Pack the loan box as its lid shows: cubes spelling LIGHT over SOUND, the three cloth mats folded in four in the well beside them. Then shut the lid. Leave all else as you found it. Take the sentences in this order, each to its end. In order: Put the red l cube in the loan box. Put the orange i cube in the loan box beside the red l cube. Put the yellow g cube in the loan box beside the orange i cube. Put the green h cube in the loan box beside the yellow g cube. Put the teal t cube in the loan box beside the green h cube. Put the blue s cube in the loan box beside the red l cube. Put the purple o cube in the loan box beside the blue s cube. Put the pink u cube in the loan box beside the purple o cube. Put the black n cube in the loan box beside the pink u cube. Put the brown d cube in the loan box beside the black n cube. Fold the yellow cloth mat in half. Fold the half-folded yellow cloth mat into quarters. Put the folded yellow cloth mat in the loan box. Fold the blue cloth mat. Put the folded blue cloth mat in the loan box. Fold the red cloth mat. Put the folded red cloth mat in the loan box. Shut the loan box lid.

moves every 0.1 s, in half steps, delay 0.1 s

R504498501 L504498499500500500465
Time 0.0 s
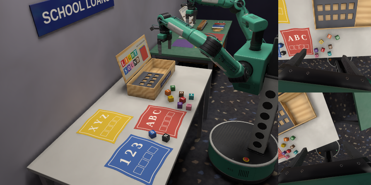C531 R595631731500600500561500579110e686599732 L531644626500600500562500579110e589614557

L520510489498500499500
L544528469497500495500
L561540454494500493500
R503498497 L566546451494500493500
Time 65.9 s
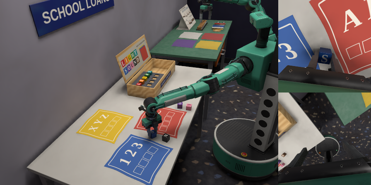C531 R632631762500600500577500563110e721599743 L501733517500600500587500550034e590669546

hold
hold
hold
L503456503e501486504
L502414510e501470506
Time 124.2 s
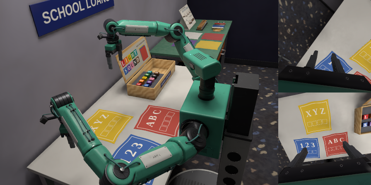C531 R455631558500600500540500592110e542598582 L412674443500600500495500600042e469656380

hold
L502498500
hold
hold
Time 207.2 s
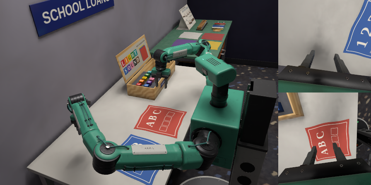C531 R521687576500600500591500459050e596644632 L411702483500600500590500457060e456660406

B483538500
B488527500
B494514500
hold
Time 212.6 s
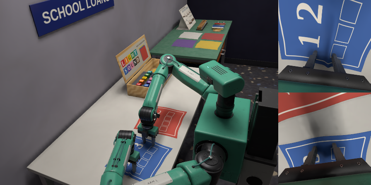C531 R495736502500600500587500451044e531646579 L469737456500600500587500451045e461673364

R500504502500500500497
L502508500500500500497
R502504501500500500497
L502508500498500500497
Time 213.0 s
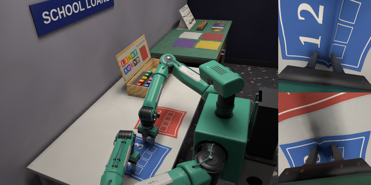C531 R495736502500600500587500451039e531645578 L469737456500600500587500451040e461674364

R502504500500500500497
L502508500500500500497
R502504501500500500497
L501508498500500500497
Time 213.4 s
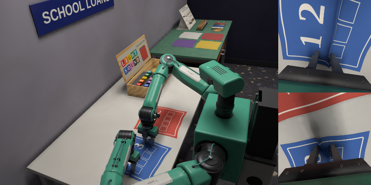C531 R495736502500600500587500451034e531645578 L469737456500600500587500451035e461673364

R500504502500500500497
L502508500498500500497
R502504500500500500497
L502508500500500500497
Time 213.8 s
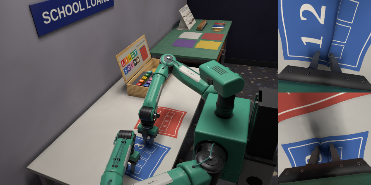C531 R495736502500600500587500451028e531645578 L469737456500600500587500451030e461673364

R502504501500500500497
L502508500500500500497
R502504501500500500497
L502508500498500500497
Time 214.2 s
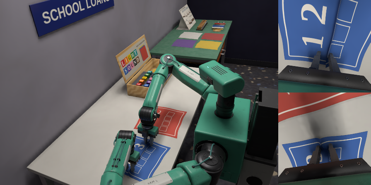C531 R495736502500600500587500451023e532645578 L469737456500600500587500451025e461674364

R502504501500500500497
L502508500500500500497
R500504502500500500497
L501508498500500500497
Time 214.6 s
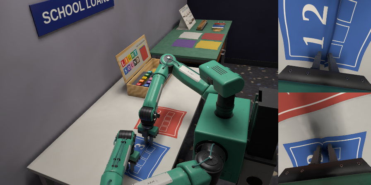C531 R495736502500600500587500451018e532645578 L469737456500600500587500451020e461673364

R500504502500500500497
L502508500498500500497
R502504501500500500497
L502508500500500500497
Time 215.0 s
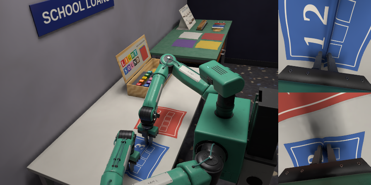C531 R495736502500600500587500451013e532645579 L469737456500600500587500451016e461674364

R502504501500500500497
R502504501500500500495 L501508498500500498495
L501506498
R500504502500500500497 L502506500498500500497
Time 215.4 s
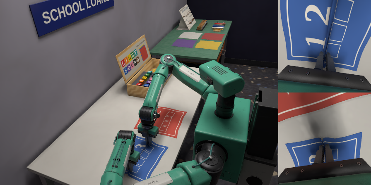C531 R495736502500600500587500451007e532645579 L469737456500600501587500451009e461674364

hold
L502506500500500500497
hold
R502504501500500500497
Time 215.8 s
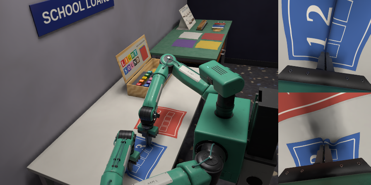C531 R495736502500600500587500451003e532645579 L469737456500600501587500451003e461674364

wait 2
R500480502500498500504 L503482497498498500504
R499456502 L505458497e502476501
R499440502500496500500 L506442499500496500500e504468501
R501440504502496500500 L508440498500496500500
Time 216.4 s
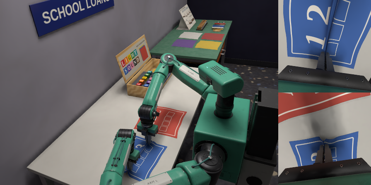C531 R495732502500600500587500452003e533644579 L469733456500600500588500452003e462671364

R499442504502496500500 L506440499500496500500
R499444502500496500500 L506444499500496500500
R499442502500496500500 L504444499498496500500
R499442502500496500500e516476500 L506442499498496500500
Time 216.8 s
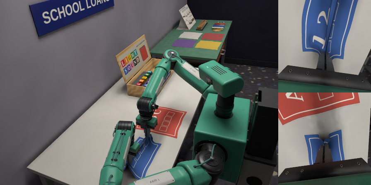C531 R494720502500600500589500454003e537638580 L470721456500600501589500454003e463666363

R499444504500496500500e516476498 L506442499500496500500
R499442502500496500500 L506442499500496500500
R500444502500496500500 L506444499
R499446504500496500500 L506448499498496500500
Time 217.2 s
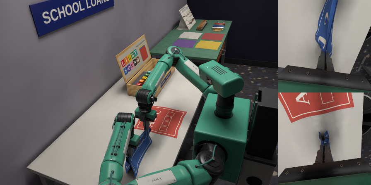C531 R494708503500600500590500457003e540633580 L471709455500600500590500457003e464661363

R501466504 L504466501e503480503
R502488501
L500498500
hold
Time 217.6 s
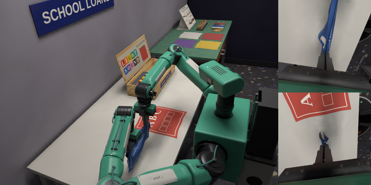C531 R493700503500600500591500458003e542631580 L471701455500600500591500459003e465657364

L502498500
L504498499500500500500
hold
hold
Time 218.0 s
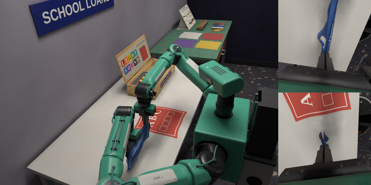C531 R493700503500600500591500458003e542631580 L471701455500600500591500459003e465657363

hold
hold
hold
hold
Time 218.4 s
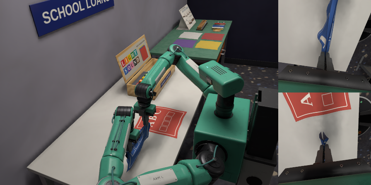C531 R493701503500600500591500458003e542631580 L471701455500600500591500459003e465657363

hold
hold
hold
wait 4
R493518506 L493518506
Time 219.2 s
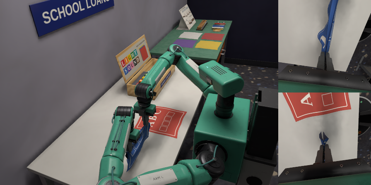C531 R493701503500600500591500458003e542631580 L471702455500600500591500459003e465657363

R484538510 L482536511
R473542515 L471540515
R466532519e484520500 L465532517
R462524520e485518498 L462524520
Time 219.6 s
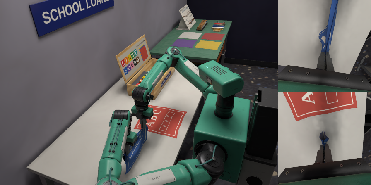C531 R488708505501600500591500458003e540635580 L466708457500600500591500459003e463660365

R460522520e483522498 L460522520
R458526523e481526497 L458524521
R458528523 L458528521
R462532520 L462530520
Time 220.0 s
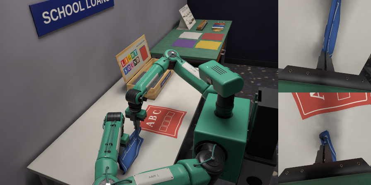C531 R479713509500600500591500458003e536639580 L457714461500600500591500459003e461663368

R464532519 L464532519
R466534519 L466532519
R466534519 L466534519e491512521
R466536519 L465534517e491510523
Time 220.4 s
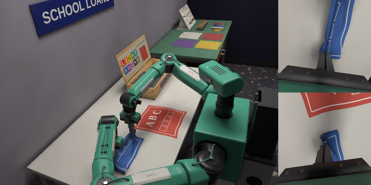C531 R471721513500600500591500458003e533644579 L449721465500600500591500459003e459666373

R463536517 L463534517
R465536517 L465534517
R465534517 L465536517
R466536519 L464534519
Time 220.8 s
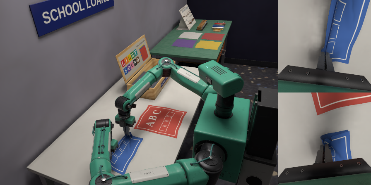C531 R463729517500600500591500458003e529650578 L441729469500600500591500459003e457669377

R467534518 L467534518
R480520511 L480520511
R495504503
hold
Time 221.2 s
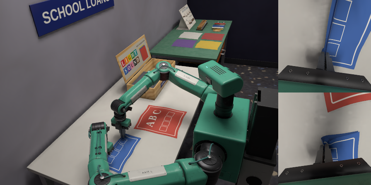C531 R456734520500600500591500458003e526656577 L435736472500600500591500459003e455673381

hold
hold
hold
R502500501 L502498501
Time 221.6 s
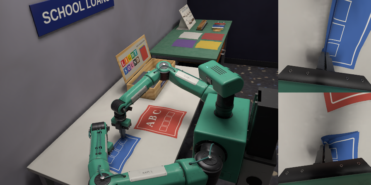C531 R457734520500600500591500458003e526656577 L435735472500600500591500459003e455673381

R502500501
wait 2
R502498501500500500540 L502498501500500500540
R502498501500500500540 L502498501500500500540
R502498501500500500540 L502498501500500500540
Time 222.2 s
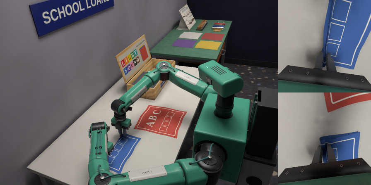C531 R457734520500600500591500458027e526656577 L435735472500600500591500459022e455673381

R502498500500500500523 L502496500500500500527
hold
hold
R500498502 L500498502
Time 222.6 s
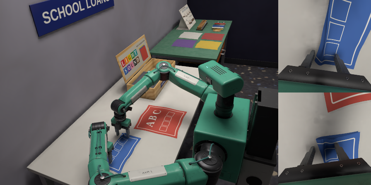C531 R457734520500600500591500458060e526656577 L435735472500600500591500459060e455673381

R495498505 L495498505
R491498506 L491498506
R485496508 L487496507
R485484508 L487484507
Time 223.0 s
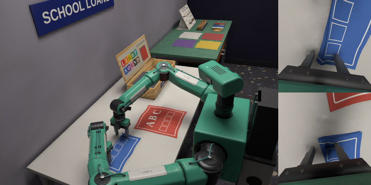C531 R455734521500600500591500458060e525656576 L433735473500600500591500459060e455673382

R489466507e500486494 L489466507
R497464503e500484494 L495464503
R500480502e499494496
Re497502497
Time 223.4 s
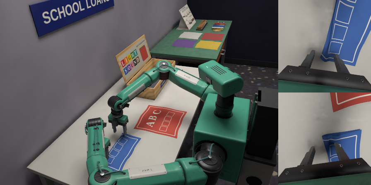C531 R453729521500600500591500458060e525654575 L431730474500600500591500459060e455671384

L500498502
R502498500
hold
hold
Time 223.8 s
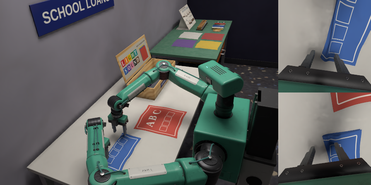C531 R452729522500600500591500458060e525654575 L431730474500600500591500459060e455671384

R504496499 L504498499
hold
hold
hold
R504470493500514500510 L502484493
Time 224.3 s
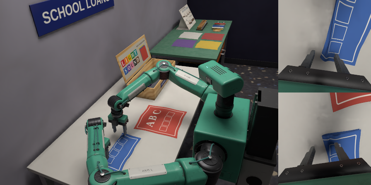C531 R453729521500600500591500458060e525653575 L431730474500600500591500459060e455671384

R504442483500528500500 L503472487e504484491
R502438477500534500500 L504466483
R502454477500536500500 L505468480
R501472479500536500500 L503472481
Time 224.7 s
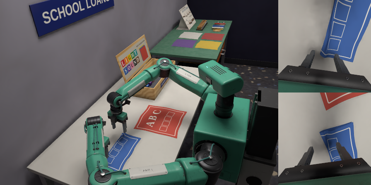C531 R453720518500600500583500444070e526648573 L431725471500600500591500459060e456668381

R499482480500536500500 L503472479
R501486479500536500500 L504472476
R501486477500534502500 L506474476
R501486477500534502500 L506476474
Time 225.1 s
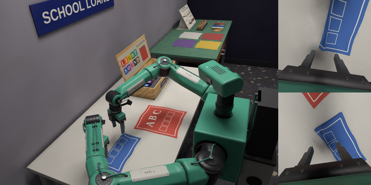C531 R453716514501600500565500424070e525645569 L431720466500600500591500459060e457666377

R501486477500534500500 L504478474
R501486477500536500500 L505478472
R501486479500536500500 L505480470
R501486479500534500500e494486475 L505480472
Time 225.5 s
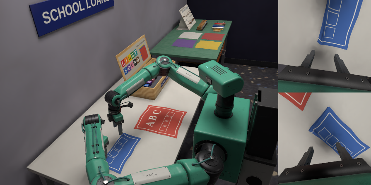C531 R452713509500600500543500410070e524642565 L432715461500600500591500459060e459665372

R499486478500534500500e494486475 L505478472
R499486478500536500500e494488475 L507478469
R501486477500534500500 L505480470
R501486477500534500500 L505482472
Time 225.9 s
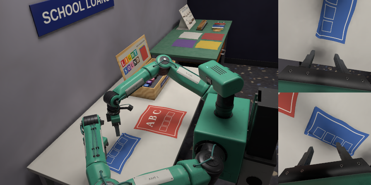C531 R452710504500600500518500402070e523638560 L433711454500600500591500459060e462664366

R501486477500536500500 L505480472e511492479
R501486479500534500500 L507480469
R501486479499534502500 L507478469
R501488477500534502500 L505478470
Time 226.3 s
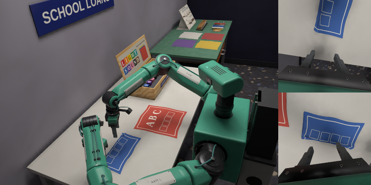C531 R451708499501600500492500400070e523635555 L434707448500600500591500459060e464663361

R501488477500534500500 L505478472
R501486477500536500500 L505480470
R501486479500534500500 L506482474
R501490487500520500500 L504488484
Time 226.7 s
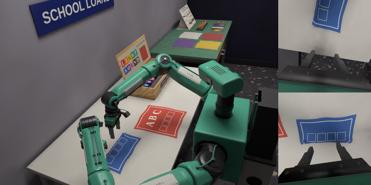C531 R451705494500600500467500406070e522632550 L434703441500600500591500459060e467663355

R501496498
L502498501
hold
hold
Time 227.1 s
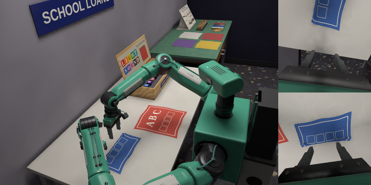C531 R451704492500600500458500409070e522632549 L434702439500600500591500459060e468663354

hold
R511534493
R517572487
R519590485
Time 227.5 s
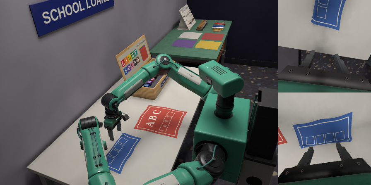C531 R452709491500600500459500409070e522632549 L435702439500600500591500459060e468663354

R517584485e482530492
R517578487e484528492
R514564490e484528494
R509550496e484526496
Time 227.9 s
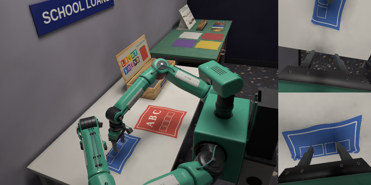C531 R455727488500600500459500409070e518638548 L435702439500600500591500459060e468663354

R504536499
R502530501
R502528500
R502516501
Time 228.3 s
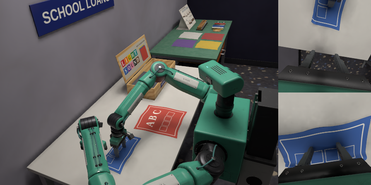C531 R455736488500600500459500409070e516642547 L435702439500600500591500459060e468663354

hold
hold
R502506501500500500497
hold
R502506501500500500497
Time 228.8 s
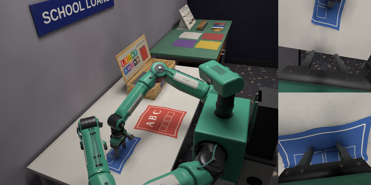C531 R455736488500600500459500409068e516643547 L435702439500600500591500459060e468663354

hold
R502506501500500500497
hold
R502506501500500500497
